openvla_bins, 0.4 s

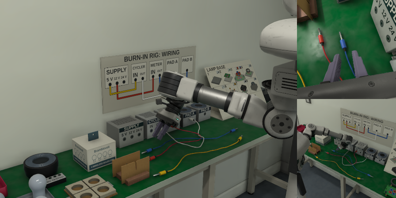R 40 166 1421, -51 85 -12, -59 -24 77, 26. Base. Camera 637, 0 -96 -29

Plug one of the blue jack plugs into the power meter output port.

123 132 123 128 112 123 59 128 128 128
